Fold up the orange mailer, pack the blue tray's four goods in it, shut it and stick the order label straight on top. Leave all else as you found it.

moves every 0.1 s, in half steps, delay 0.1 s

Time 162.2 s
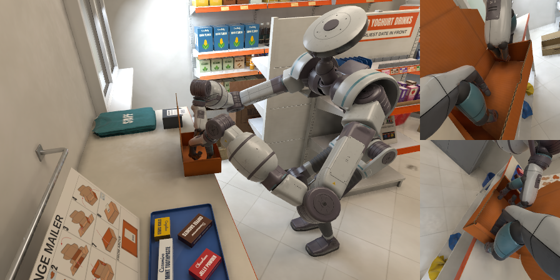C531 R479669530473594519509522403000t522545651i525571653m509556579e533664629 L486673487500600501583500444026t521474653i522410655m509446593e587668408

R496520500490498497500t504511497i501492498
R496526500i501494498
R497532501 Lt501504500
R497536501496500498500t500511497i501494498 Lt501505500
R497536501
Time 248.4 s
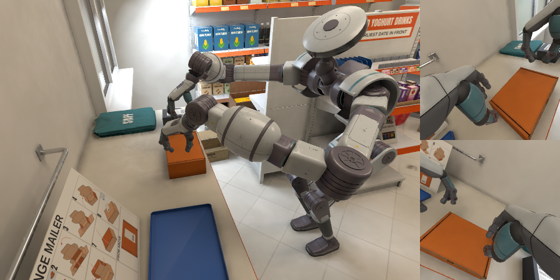C531 R463630519507599489402505479020t522538653i530578654m506578654e520617633 L467637463500598522597506475053t521474653i530387654m506414655e588615388

R430462567487502503500t500502500i500498500m500499500 Lt501489497i500514500m500507498
R430462567488502501500t500496502i500503501m500502501 L498504499t500501500i500502500m500501500
R430458570488500501500e514488530 Lt500501501i500501500
R438460565489500503500m500501500e510486523 Lt499502501i500502500
R460474542t500499500e509492518 Li500508500
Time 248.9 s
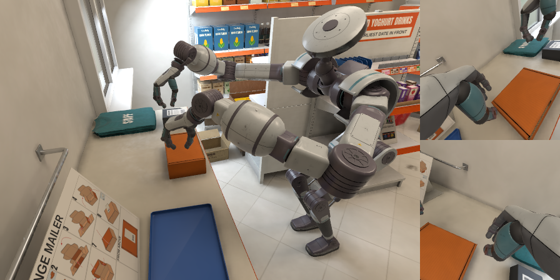C531 R445620536507597478402502478018t522539653i530578655m506578655e524616641 L468635464496598518597508478043t522468653i530393655m506417654e589613387

R484494514 Lt500498500i500510500
R496502498500500500500 Li500510500
Li500511500
R502500501 Li500511500
Lt500495499i500503500m500502500
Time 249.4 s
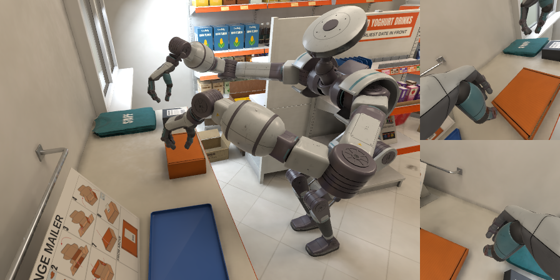C531 R439617541506597475402500479020t522538653i530578655m506578654e524615643 L468635463497598519597508478034t521467653i529408655m506417654e589613387

Lt502481495i500508498m500506498
Lt500501500i500503500m500499500
R499500497 Lt500501501i500503500m500499500
Lt499511502i500500501m500497501
R501500498
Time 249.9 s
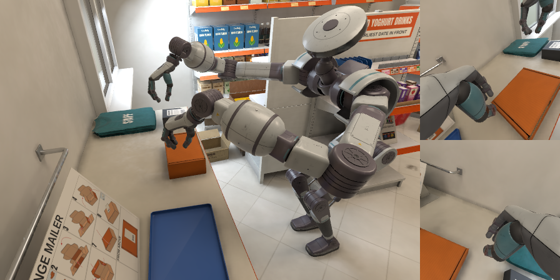C531 R439617541506597475402500479020t522538653i530578655m506578654e524615643 L468635464497598518597508478024t522462652i529417654m506418654e589613387

Lt500504501
hold
hold
E491500
E468500
E438500
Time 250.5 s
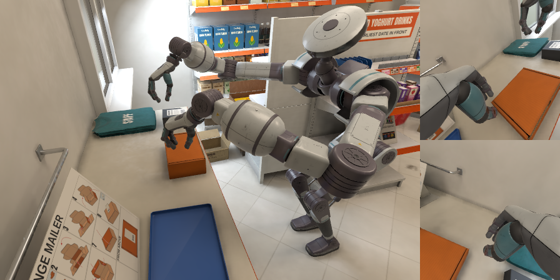C531 R439617541506597475402500479020t522538653i530578655m506578654e524615643 L468635464497598518597508478029t521467653i529417655m506417654e589613387

E415500
E413500
E434500
hold
hold
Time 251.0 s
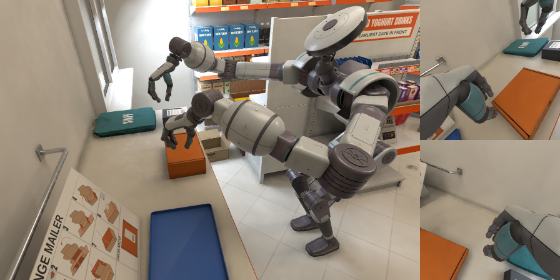C531 R439617541506597475402500479020t522538653i530578655m506578654e524615643 L468635464497598518597508478029t521467653i529417655m506417654e589613387

hold
hold
hold
hold
L509490549493508512500
L519482599489514523500e483496511
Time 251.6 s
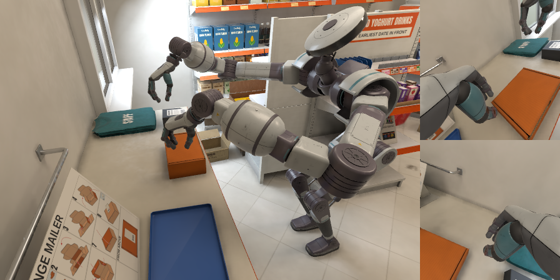C531 R439617541506597475402500479020t522538653i530578655m506578654e524615643 L468635464496598518597508478029t521467653i529417655m506417654e589613387

L527478632486518529500e475494517
L525480628488518529500e471498520
L523488625494514528500e467508526
L517498623501508524500e462518530
L515506623507502522500e456530540
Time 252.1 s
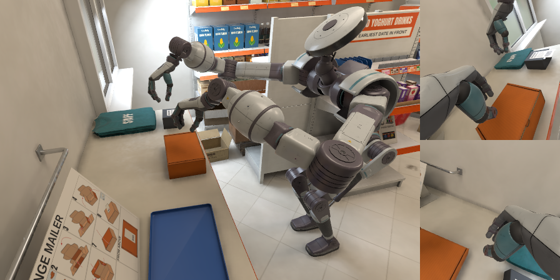C531 R439617541506597475402500479020t522538653i530578655m506578654e524615643 L473631495474596511589528464029t521467653i529417655m506417654e583613392

L513512625509500523500e454542544
L513512625509500523500e451548549
L515514625509502523500e449552557
L513512623511500523500e448558563
L513514623511500523500e448566575
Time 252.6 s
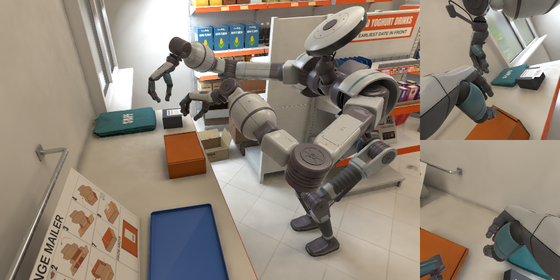C531 R439617541506597475402500479020t522538653i530578655m506578654e524615643 L476633527456588518581547466029t522467653i529417655m506417654e570623404

L514524619517498527500e460590576
L514534613526496529500e476618581
L514546607534494532500e495650584
L514548605538494534500e515670595
L516552603540494534500e532680608
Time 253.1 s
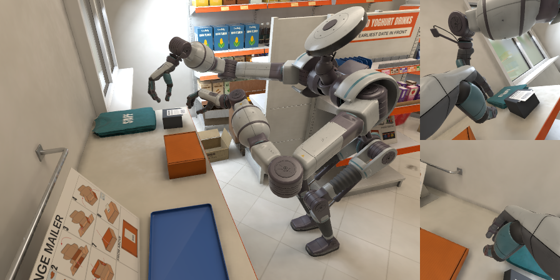C531 R439617541506597475402500479020t522538653i530578655m506578654e524615643 L479639557436570533568571481029t522467653i529417655m506417654e561647424

L514552603538494534500e546672619
L509550599532494530500e544642621
L499540592525496523500e536604614
L486528581515498513500e513558595
L474520571506498506500e494524578
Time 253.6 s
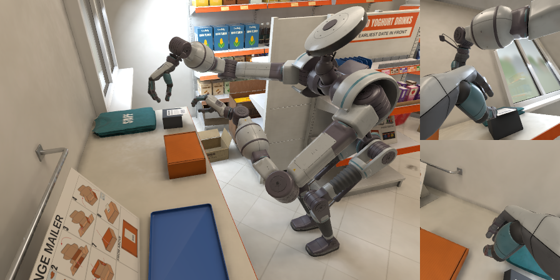C531 R439617541506597475402500479020t522538653i530578655m506578654e524615643 L480648582421541546549587506029t522467653i529417655m506417654e570684452

L470514564e482504567
L473514561e483498561
L482506539
L493502516
hold
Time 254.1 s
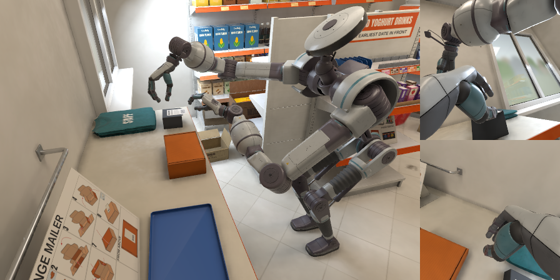C531 R439617541506597475402500479020t522538653i530578655m506578654e524615643 L474651597420540545548588507029t522467653i529417655m506417654e567687468

hold
hold
hold
L492514498500500504500
L484528497500500508500
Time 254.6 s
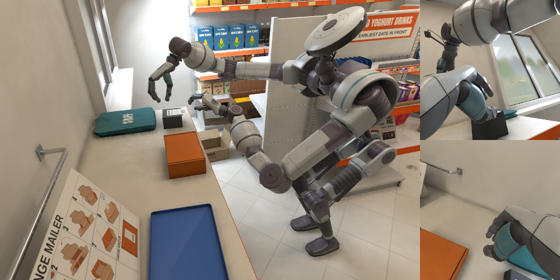C531 R439617541506597475402500479020t522538653i530578655m506578654e524615643 L474651596420539546547588507029t522467653i529417655m506417654e567687469

L480536495497500510500
L480530497500502508500
L478524495e502502498
L476518497500500502500e496496500
L476510495
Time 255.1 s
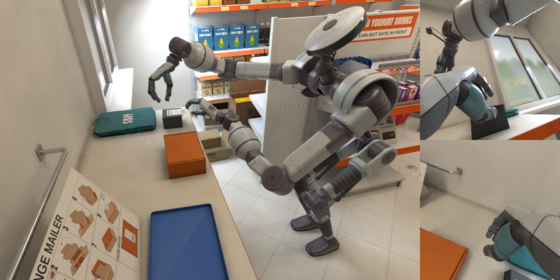C531 R439617541506597475402500479020t522538653i530578655m506578654e524615643 L469658595418535546542590507029t522467653i529417655m506417654e570690469

L476504497
L474500495
L476500497
L484500497
hold
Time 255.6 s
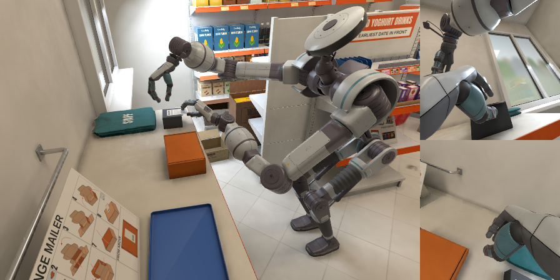C531 R439617541506597475402500479020t522538653i530578655m506578654e524615643 L463659594418535546542591506029t522467653i529417655m506417654e568688469

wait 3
Lt500497500i500502500m500501500
Lt500494500i500505500m500505500
Lt500494500i500505500
Lt500495500i500505500m500505500
Lt500495500i500505500m500505500
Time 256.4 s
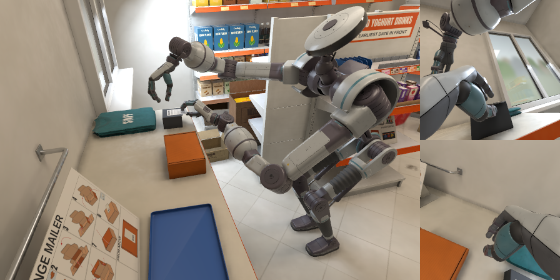C531 R439617541506597475402500479020t522538653i530578655m506578654e524615643 L462659594418535546542591506020t522462654i529421655m506421654e568688470

Lt500495500i500505500m500505500
Lt500495500i500506500m500505500
Lt500495500i500506500m500505500
Lt499495500i500506500m500505500
Lt499495500i500506500m500505500
